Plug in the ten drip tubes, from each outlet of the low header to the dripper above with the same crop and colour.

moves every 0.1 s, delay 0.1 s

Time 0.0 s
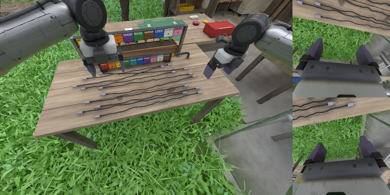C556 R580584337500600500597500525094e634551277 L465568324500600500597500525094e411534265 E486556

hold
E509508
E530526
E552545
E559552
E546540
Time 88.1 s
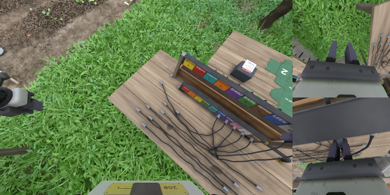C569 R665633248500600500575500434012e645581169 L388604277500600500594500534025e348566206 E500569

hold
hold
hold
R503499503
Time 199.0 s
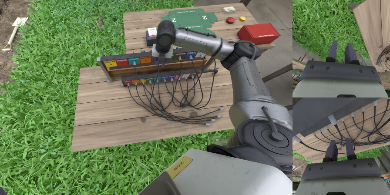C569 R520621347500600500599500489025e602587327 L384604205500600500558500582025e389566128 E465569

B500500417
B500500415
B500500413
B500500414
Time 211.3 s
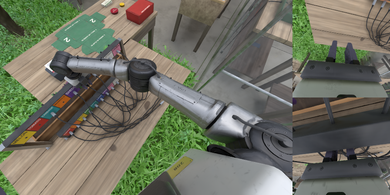C569 R416632319500600500558500582025e497585305 L384604205500600500558500582025e392566124 E465569

hold
R500503500501500501500
R500505500501500502500
R500507500502500502500
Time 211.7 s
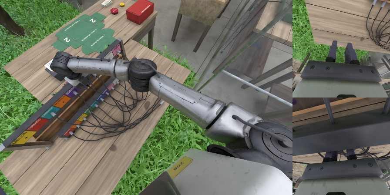C569 R416633319499600501558500582025e497586305 L384604205500600500558500582025e392566124 E465569

R500507500502500502500
hold
hold
hold
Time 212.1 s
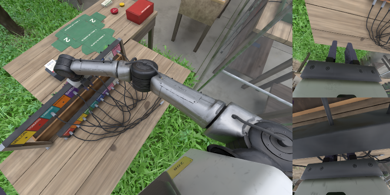C569 R416635319497600502558500582025e498587306 L384604205500600500558500582025e392566124 E465569

R500500500500500500475
hold
hold
hold
hold
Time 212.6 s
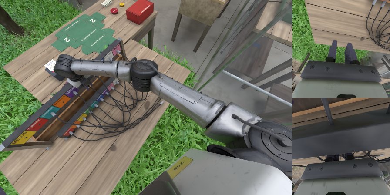C569 R416635319497600502558500582013e498587306 L384604205500600500558500582025e392566124 E465569

hold
R497498503499500499500
R491495507499500498500
R487494510499500499500
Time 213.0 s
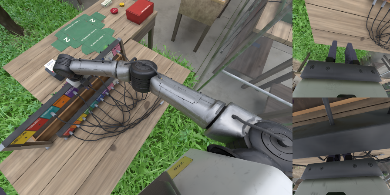C569 R415635319499600501557500582012e495586304 L384604205501600500558500582025e391566124 E465569

R485493511
R485493512
R485493512
R495496503500500501500 B500500500
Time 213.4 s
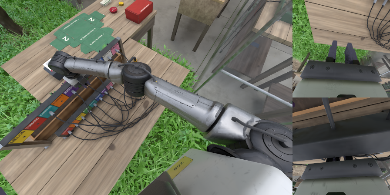C569 R414635320501600499558500582013e491583299 L384604205501600500558500582025e391566125 E465569

hold
hold
hold
hold
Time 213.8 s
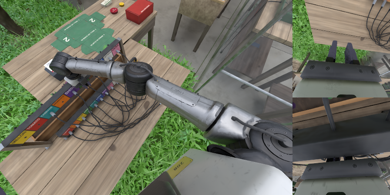C569 R414635320501600499558500582012e493584301 L384604205500600500558500582025e391566124 E465569

R496496502
R497496502
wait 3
R498496501500500500513
hold
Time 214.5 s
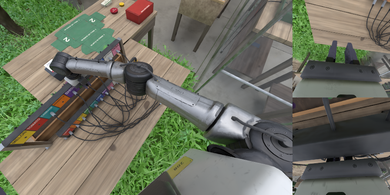C569 R415635320501600499558500582012e493585301 L384604205500600500558500582025e391566124 E465569

hold
R498497502
hold
hold
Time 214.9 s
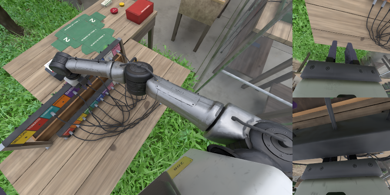C569 R414634320501600499558500582025e493584301 L384604205500600500558500582025e392566124 E465569

hold
hold
R503488499
R510477496
R522469490500501500500
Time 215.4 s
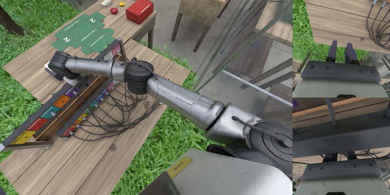C569 R416630319500600500558500582025e496584304 L384604205500600500558500582025e392566124 E465569

R533470487501503501500
R543478498501507501500
R549488513500512500500e547505535
R552496524499516499500
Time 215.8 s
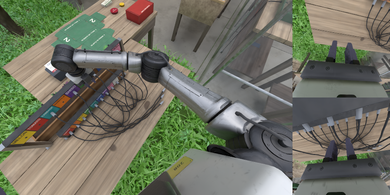C569 R432620318499600501565500576025e513586319 L384604205500600500558500582025e392566124 E465569

R551499527499517499500
R551502527499517500500
R551503526499517500500
R553505523500518499500e552502518
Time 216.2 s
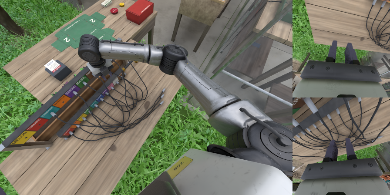C569 R453620329499600500582500558025e534590329 L384604205500600500558500582025e392566124 E465569

R553506520500518499500e555495517
R554508516500517500500e555498513
R555511512499517500500
R555513507499517500500
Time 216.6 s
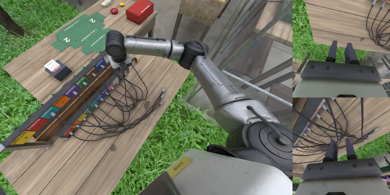C569 R475624336499600501593500536025e556590334 L384604205500600500558500582025e392566124 E465569

R555514505499517500500
R555515504500517500500
R555516503500517499500
R554516501500517499500
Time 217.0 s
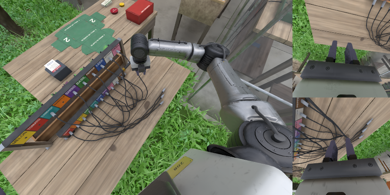C569 R498630338499600501599500512025e579593332 L384604205500600500558500582025e392566124 E465569

R554515501500517500500
R555516502500517500500
R555517502499517500500
R552521502499517500500
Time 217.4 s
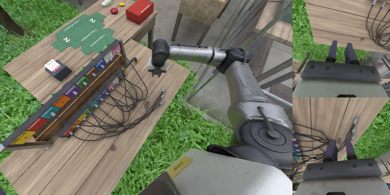C569 R521636338499600500599501487025e602592326 L384604205500600500558500582025e392566124 E465569

R548524502500518500500
R533526501500515500500
R517524500500511500500
R505515500
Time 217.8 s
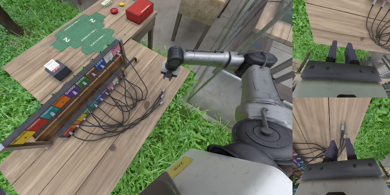C569 R535646339499600500594501466025e614591320 L384604205500600500558500582025e392566124 E465569

R501505501500502500500
hold
hold
B500500499
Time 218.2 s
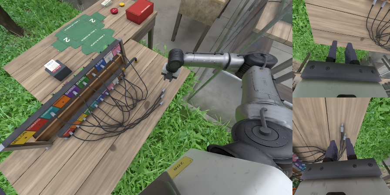C569 R536648339499600500594501465025e615591320 L384604205500600500558500582025e392566124 E465569

B497499491
R500500500 B493498475
B487496457
B483493442
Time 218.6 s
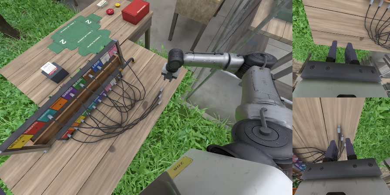C569 R535648339499600500594501465025e615591320 L384603205500600500558500582025e392566124 E465569

B481491434
B481491431
B482491435
B485491445
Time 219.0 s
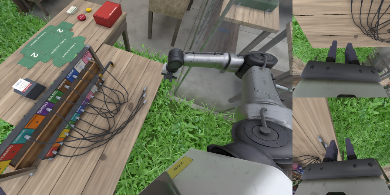C569 R536648339499600500594501465025e615591320 L384604205500600500558500582025e392566124 E465569

B490492459
B495495477
hold
hold
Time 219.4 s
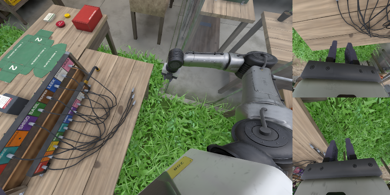C569 R536648339499600500594501465025e614591320 L384604205500600500558500582025e391566124 E465569

hold
hold
hold
hold
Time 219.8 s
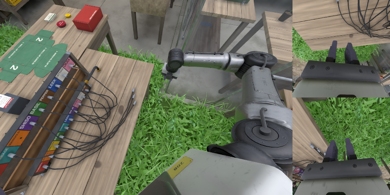C569 R535648339499600500594501465025e614591320 L384604205500600500558500582025e392566124 E465569

hold
R506492499500497500500 L507500511500502500496
R514482498500493500500 L514500523500505500500
R523469498500488500500 L523500537500508500500
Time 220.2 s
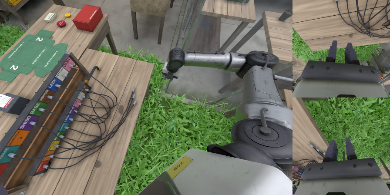C569 R538644338499600500595501469025e617588319 L386603209500600500560500580025e389565128 E465569

R528461497500484500500 L528500545500510500500
R531457496500483500500 L531500550500511500500
R532457495500483500500 L531500551500511500500
R532457495500482499500 L531500550500511500500e484483562
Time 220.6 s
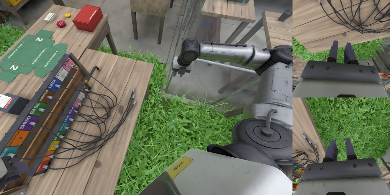C569 R550628337499600500600501492025e629576313 L398604229500600499571500570021e380560149 E465569

R531457495500482499500 L532500550501511500500
R531458495499483500500 L531499550501511500500
R531459495499484500500 L531500550500511499500
R526466496500486500500 L531503550500511499500
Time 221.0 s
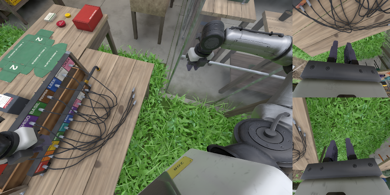C569 R563610335500600500599500516025e639564303 L411603249500600500581500558021e376553176 E465569

R518476498500490500500 L532505549500511500500
R509488499500495499500 L532509548501512500500e509498561
L532514547501512500500e513499559
R500500500500500500500 L531520545501511500500
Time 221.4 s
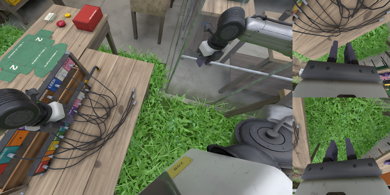C569 R568603334500600500597500526025e642561299 L425607269500600500590500544021e380553202 E465569

L531524543500511500500
L531528540500511500500
L530532539501512500500
L530534538501512500500
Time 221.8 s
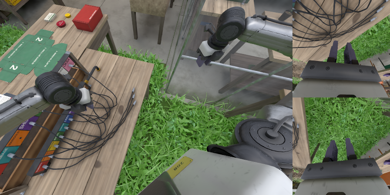C569 R568603334500600500597500526025e642561299 L438618287500600500596500529021e388559223 E465569

L530534537500511500500e526519541
Re501500500 L529534537500511500500e530519540
L529534537501511500500e533521539
L529535537501511500500e534523535
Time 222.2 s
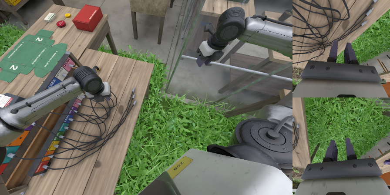C569 R568604334500600500597500526025e642561299 L450632302500600499599500513021e400568240 E465569

L529535537501511500500e537525533
L529535538500511500500e541525532
L529534538500511500500e544525529
L528536537501511500500e546525526
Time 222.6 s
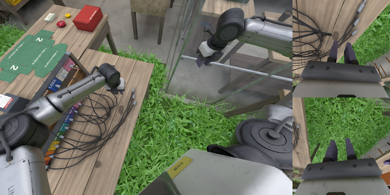C569 R568604334500600500597500526025e642561299 L463646318501600499600499497021e418578254 E465569

L526537535501511501500
L523543531501512501500
L520545525501512500500
L511542515501510500500
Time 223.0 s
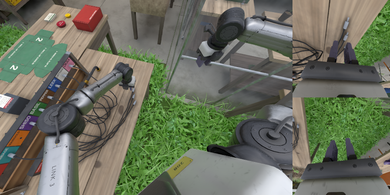C569 R568604334500600500597500526025e642561299 L474663331500600500598499481021e439590262 E465569

L503534506500507501500
L497520502
hold
L498501500501500500500
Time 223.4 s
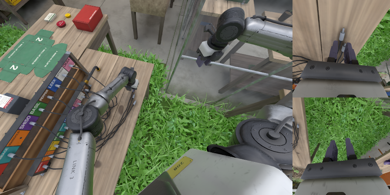C569 R568604334500600500597500526025e642561299 L475672332500600500597500475021e446596262 E465569

hold
hold
hold
hold
L499500501
